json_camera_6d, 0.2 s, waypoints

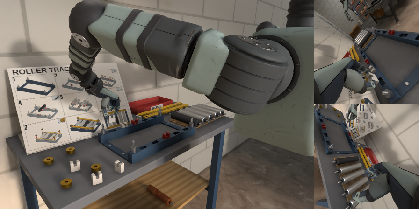R 292 -90 965, -3 96 28, -93 -12 34, 59, tips 13 4 104, 18 76 105, 3 75 105, -10 76 102. L -171 41 799, -1 96 29, -72 20 -67, 12, tips 13 -21 104, 12 -55 106, 6 -37 54, -8 -36 48. Base. Camera 375, 2 -96 -29
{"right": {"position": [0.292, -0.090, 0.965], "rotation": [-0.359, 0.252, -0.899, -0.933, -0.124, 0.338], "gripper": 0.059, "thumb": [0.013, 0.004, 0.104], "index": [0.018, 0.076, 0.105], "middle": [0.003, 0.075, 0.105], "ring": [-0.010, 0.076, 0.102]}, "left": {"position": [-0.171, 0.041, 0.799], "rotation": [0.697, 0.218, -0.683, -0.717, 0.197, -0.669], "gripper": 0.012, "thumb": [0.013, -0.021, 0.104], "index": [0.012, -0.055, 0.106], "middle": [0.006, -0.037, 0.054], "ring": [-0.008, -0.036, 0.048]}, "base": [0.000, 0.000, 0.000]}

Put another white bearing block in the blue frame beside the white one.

{"right": {"position": [0.292, -0.090, 0.965], "rotation": [-0.359, 0.253, -0.899, -0.933, -0.123, 0.338], "gripper": 0.060, "thumb": [0.013, 0.003, 0.104], "index": [0.018, 0.076, 0.105], "middle": [0.003, 0.076, 0.105], "ring": [-0.010, 0.076, 0.102]}, "left": {"position": [-0.172, 0.060, 0.806], "rotation": [0.702, 0.222, -0.677, -0.712, 0.202, -0.672], "gripper": 0.000, "thumb": [0.013, -0.025, 0.104], "index": [0.013, -0.051, 0.105], "middle": [0.006, -0.037, 0.055], "ring": [-0.008, -0.035, 0.049]}, "base": [0.000, 0.000, 0.000]}
